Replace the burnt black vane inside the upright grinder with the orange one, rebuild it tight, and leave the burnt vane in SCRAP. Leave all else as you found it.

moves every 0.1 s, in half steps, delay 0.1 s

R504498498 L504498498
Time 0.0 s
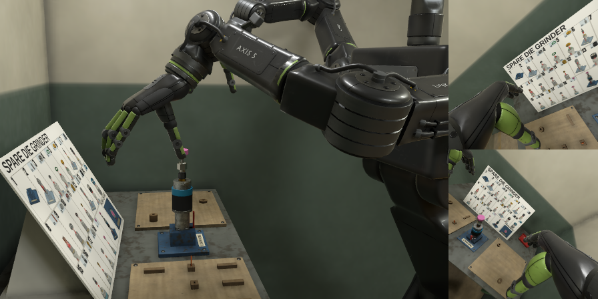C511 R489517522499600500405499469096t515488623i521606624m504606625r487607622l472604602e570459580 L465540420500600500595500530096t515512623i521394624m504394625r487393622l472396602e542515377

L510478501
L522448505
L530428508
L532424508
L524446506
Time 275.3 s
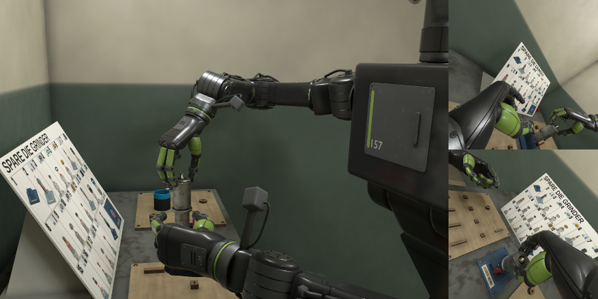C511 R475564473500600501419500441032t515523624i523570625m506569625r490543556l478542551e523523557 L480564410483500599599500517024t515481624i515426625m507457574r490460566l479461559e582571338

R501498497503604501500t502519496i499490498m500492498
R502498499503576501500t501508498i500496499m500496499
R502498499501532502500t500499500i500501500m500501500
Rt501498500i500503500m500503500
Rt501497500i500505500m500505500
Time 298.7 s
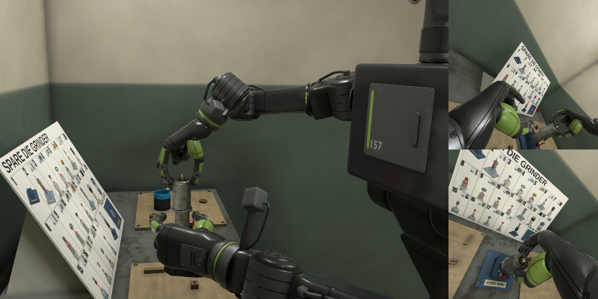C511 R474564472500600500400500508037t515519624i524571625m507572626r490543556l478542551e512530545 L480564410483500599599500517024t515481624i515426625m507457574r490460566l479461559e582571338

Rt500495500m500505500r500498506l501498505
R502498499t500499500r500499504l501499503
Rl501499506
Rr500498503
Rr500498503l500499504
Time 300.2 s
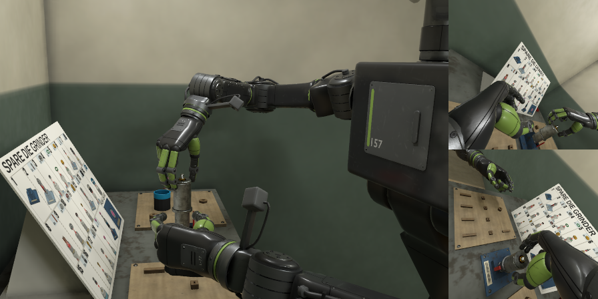C511 R475564472500600501447501415050t515514625i524579625m507580626r490540566l478539560e524525557 L480564410483500599599500517024t515481624i515426625m507457574r490460566l479461559e582571338

R502496499498404501500
R502496499498398501500e447514448
R503498497497392499500
R503498497500390500500
R504496499500400500500
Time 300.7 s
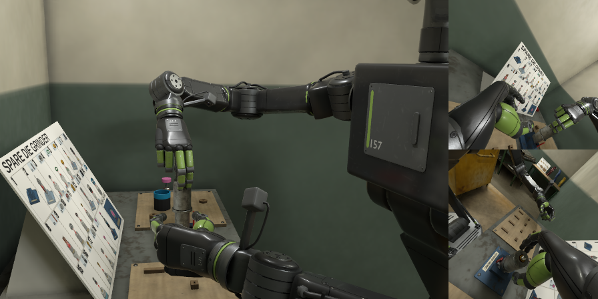C511 R474564473500600500538500407050t515514625i524579625m507580626r490540566l478539560e513530546 L480564410483500599599500517024t515481624i515426625m507457574r490460566l479461559e582571338

R504496499500440500500
hold
R503498501503498501500
R503498501
Rt500505500i500495500m500494500
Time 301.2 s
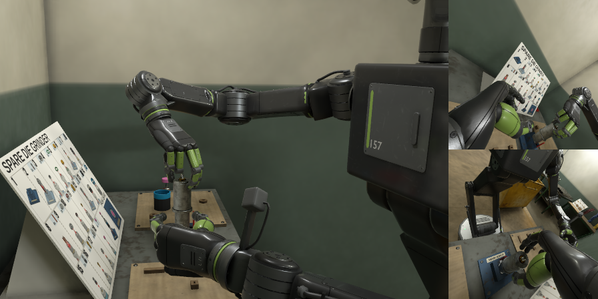C511 R474564472500600499576500435050t515514625i524579625m507580626r490540566l478539560e505531536 L480564410483500599599500517024t515481624i515426625m507457574r490460566l479461559e582571338

hold
Rt500505500i500495500m500494500
Rt500504500i500495500m500494500
Rt500504500i500495500m500499500
Rt500504500i500495500
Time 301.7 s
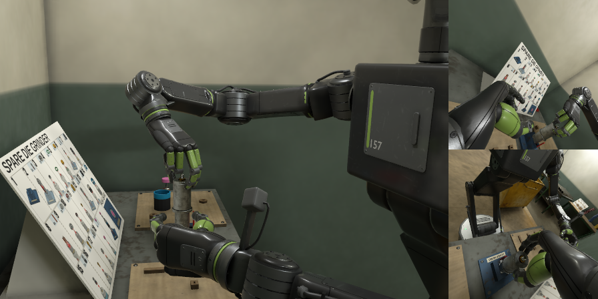C511 R474564472500600500576500435038t515520625i524573625m507573626r490540566l478539560e505531536 L480564410483500599599500517024t515481624i515426625m507457574r490460566l479461559e582571338

Rt500501500i499500500m500498499
Rt501517496i499492498m499489497r500500498l501500499
Rt503532489i498484496m499483494r500500497l501500497
Rt504535487i498482495m499482493
Rt502528491i498485496m500486495r500500497l501500497
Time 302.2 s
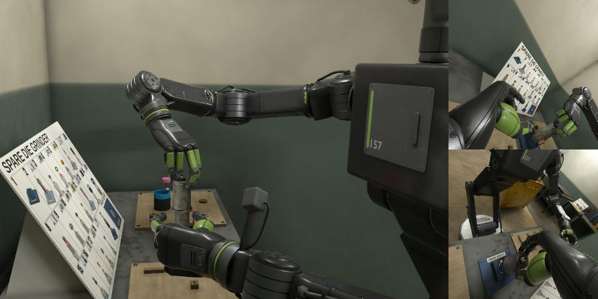C511 R474564472500600500576500435032t515524624i524571625m506570625r490540564l479539558e505531536 L480564410483500599599500517024t515481624i515426625m507457574r490460566l479461559e582571338

Rt502526491r500500497
Rr500500497l500500498
Rt502527491r500500497l500500498
hold
Rr500501497l500501498
hold
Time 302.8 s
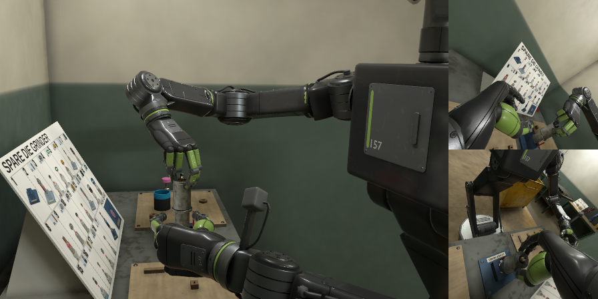C511 R474564472500600500576500435031t515524624i524571625m506570625r491540559l479539554e505531536 L480564410483500599599500517024t515481624i515426625m507457574r490460566l479461559e582571338

hold
Rr499501499l500501498
R504496500
hold
Rr500502499
hold
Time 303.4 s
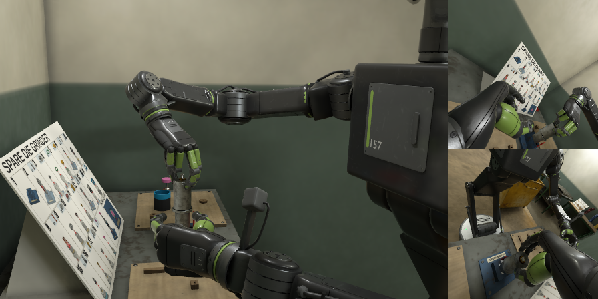C511 R475564472500600500576500435031t515524624i524571625m506570625r490542556l478541551e505531536 L480564410483500599599500517024t515481624i515426625m507457574r490460566l479461559e582571338

hold
R502496499500522500500
R502496499500546500500e520492533
R503496501501554502500t503529490i498484495m500484494l500501500
R504496500501556502500t504532488i498482495m500482493
R503496501500556500500t504536485i498480494m499481492
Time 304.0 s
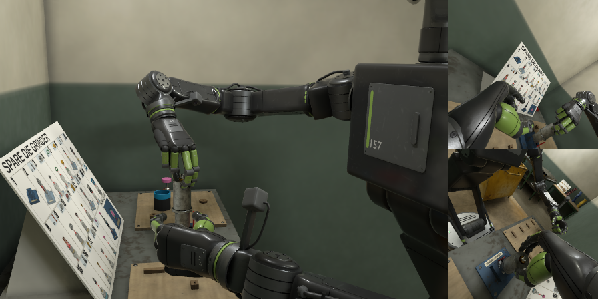C511 R475564472500600500551500414031t514524624i524570625m506570625r490543556l478542551e509530542 L480564410483500599599500517024t515481624i515426625m507457574r490460566l479461559e582571338

R502496499500556500500t505538484m499480492
R502496499501556502500
R502494499501554502500
R502494499500554500500t506533487i496482494m500482493
R502496499500554500500t506537484i496480493m500480492
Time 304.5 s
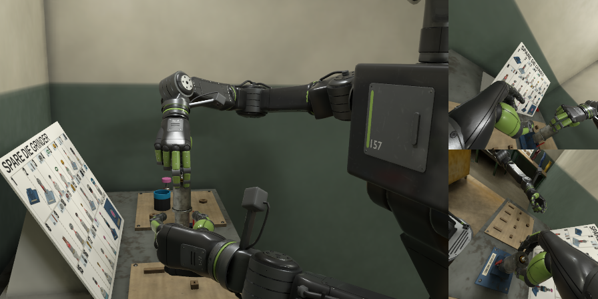C511 R475564472500600500501500400030t513525624i525570625m506570625r490543556l478542551e518528552 L480564410483500599599500517024t515481624i515426625m507457574r490460566l479461559e582571338

R502496499501554502500t506534487i496481494m500482493
R504496499501554502500t505527491i497485496m500485495
R504496499500556500500t505526491m500486495
R502496499500556500500
R502496499501554502500
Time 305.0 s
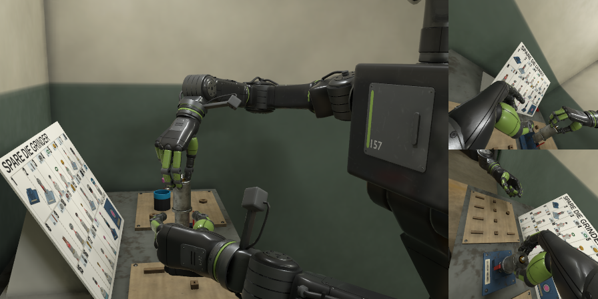C511 R474564472500600500450500413031t515524624i524570625m507570625r490543556l478542551e524526557 L480564410483500599599500517024t515481624i515426625m507457574r490460566l479461559e582571338

R504496499501554502500e497492497
R504496499500556500500
R502494499500556500500
R502496499502556499500
R502496499502554499500
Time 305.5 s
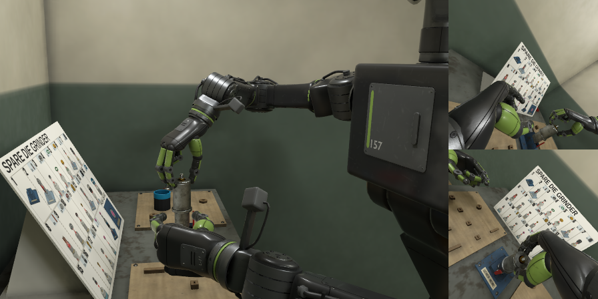C511 R475564473500600500414500449031t515524624i524570625m507570625r490543556l478542551e524525557 L480564410483500599599500517024t515481624i515426625m507457574r490460566l479461559e582571338

R504494499500554500500
R504496499501554502500
R504496499503556501500
R502494499502552499500t504531489i497483495m499484494
R501494497500532500500t504535487i497481494m499482493
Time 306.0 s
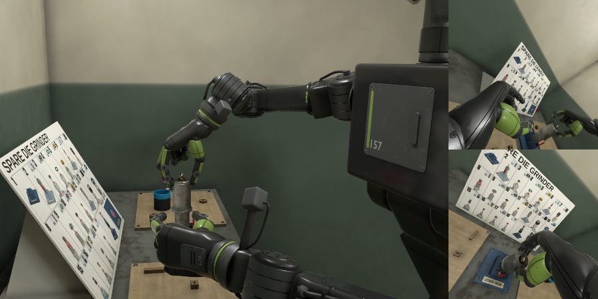C511 R475564473500600500400500499031t515524624i524570625m507570625r490543556l478542551e515528549 L480564410483500599599500517024t515481624i515426625m507457574r490460566l479461559e582571338

Rt504534487m499483493
Rt503527491i497485495m500487495
hold
Ri497485496
hold
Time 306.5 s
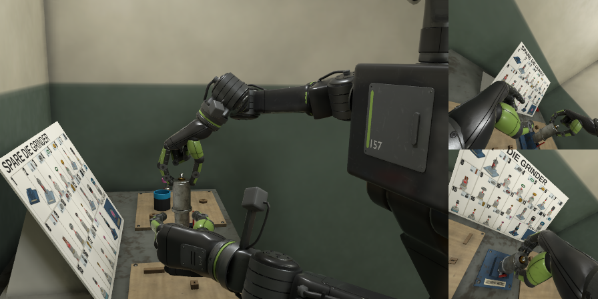C511 R475564472500600500400500508031t515524624i524570625m506570625r490543556l478542551e512529545 L480564410483500599599500517024t515481624i515426625m507457574r490460566l479461559e582571338

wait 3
Rt502514497i499492498m500493498
Rt499500500i500499500m500499500
Rt500498500i500502500m500502500
R502494499t500497500i500505500m500504500
Rt500492500i500510500m500510500r500499502l500499501
R504498499t500491500m500508500r500497503l501497503
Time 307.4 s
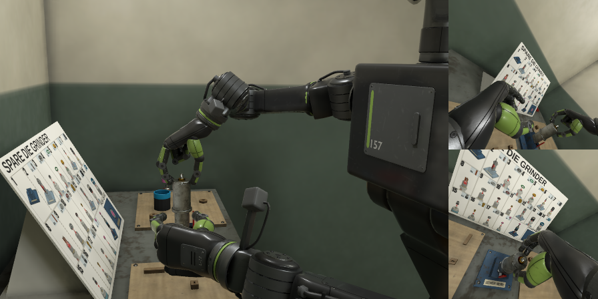C511 R474564472500600500400500508039t515520624i524574625m506573625r490543556l478542551e512529545 L480564410483500599599500517024t515481624i515426625m507457574r490460566l479461559e582571338

Rt500494500i500503500r500498506l500499503
Rt500499500m500501500r500499504l500500504
R502498499500474500500l500499505
R502498499499430498500t500502500r500500502l500500503e544478551
R505498502499404498500r500500502
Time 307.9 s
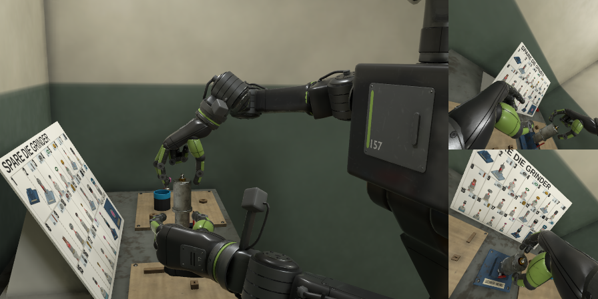C511 R474564472500600500400500493051t515513624i524579625m506580626r490540562l478540557e513529547 L480564410483500599599500517024t515481624i515426625m507457574r490460566l479461559e582571338

R505496502498404501500r500500502l501500502
R503496501498408501500r500500502l501499502
R500498500497410499500r500500502
R499498498497410499500r500500502
R501498497497410499500
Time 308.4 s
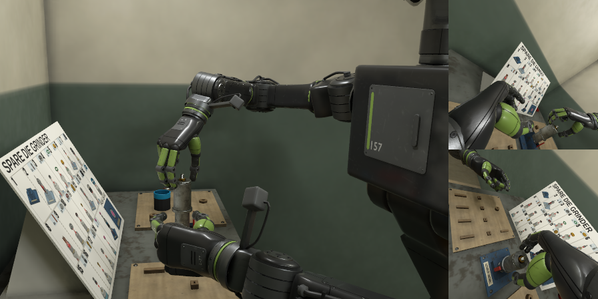C511 R475564473500600501443501418050t515514624i524579625m506580626r490540565l479539559e524525558 L480564410483500599599500517024t515481624i515426625m507457574r490460566l479461559e582571337

R502498499497408499500
R502498499498402501500
R504498499498396501500e445516442
R503496497498392501500
R501498497500390500500
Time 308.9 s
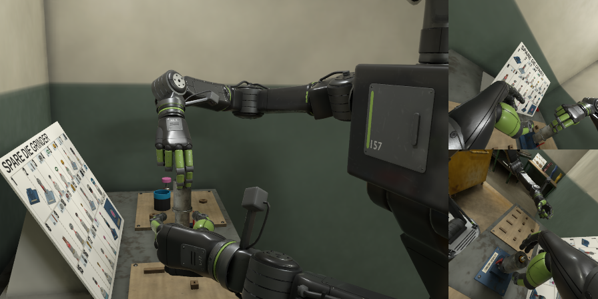C511 R474564472500600500532500405050t515514624i524579625m506580626r490540566l479539559e515529549 L480564410483500599599500517024t515481624i515426625m507457574r490460566l479461559e582571337

R504498499500406500500e447502426
R504496499502450499500
hold
hold
hold
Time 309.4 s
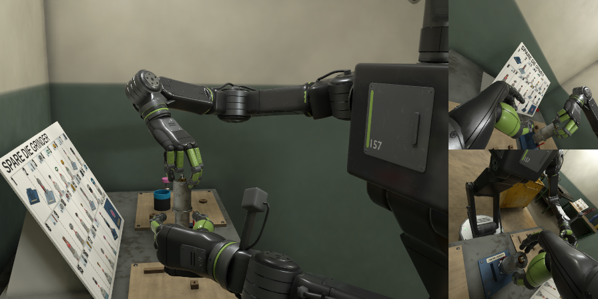C511 R475564472500600500576500435050t515514624i524579625m506580626r490540566l479539559e505529536 L480564410483500599599500517024t515481624i515426625m507457574r490460566l479461559e582571338

hold
hold
R502500499
R502502499
hold
